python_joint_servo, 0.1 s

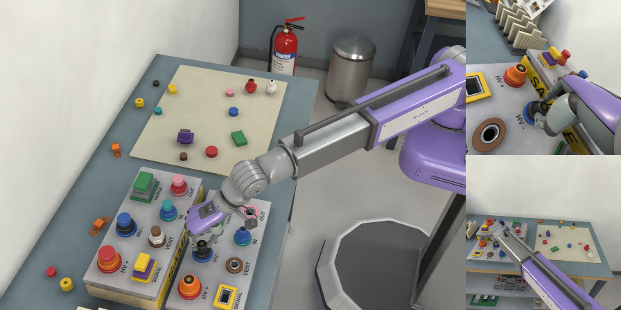R joints -52 87 186 -11 -50 20, 543 606 62, 1 4 -100, 81 59 3, 3, tips 15 31 120, 16 66 123, 7 32 71, -8 28 65, -17 31 57. Torso joints 696. Base. Camera 230 1204 1086, 25 -64 -72, -93 -38 1
arm.servo_j([-0.901, 1.514, 0.186, -0.192, -0.865, 0.353])
arm.gripper.move(0.003)
arm.move_thumb(0.015, 0.031, 0.120)
arm.move_index(0.016, 0.066, 0.123)
arm.move_middle(0.007, 0.032, 0.071)
arm.move_ring(-0.008, 0.028, 0.065)
arm.move_little(-0.017, 0.031, 0.057)
torso.move(0.696)
base.move(0.000, 0.000, 0.000)

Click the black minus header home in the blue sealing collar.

arm.servo_j([-0.903, 1.524, 0.185, -0.197, -0.874, 0.355])
arm.move_thumb(0.015, 0.030, 0.121)
arm.move_index(0.015, 0.065, 0.123)
arm.move_ring(-0.008, 0.028, 0.066)
arm.move_little(-0.016, 0.031, 0.057)
torso.move(0.695)
